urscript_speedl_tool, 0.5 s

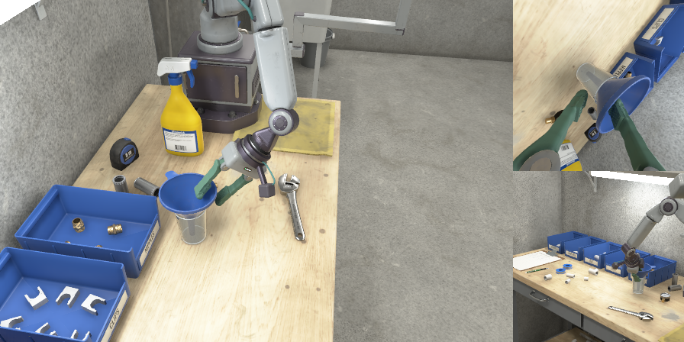R -92 604 633, -66 74 -11, -69 -66 -29, 36. Camera 714, 0 65 76, 100 0 0

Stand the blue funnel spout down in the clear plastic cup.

speedl(in_tool([-0.005, 0.034, -0.149, 0.00, 0.00, 0.00]), a=5)
rq_move(82)
